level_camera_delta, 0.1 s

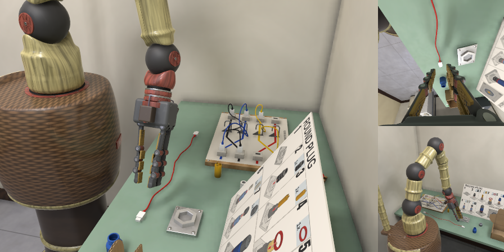R -99 438 613, -14 90 -42, 91 -5 -41, 32. Camera 531, 0 45 89, 100 0 0

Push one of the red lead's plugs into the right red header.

R488520492495498497500
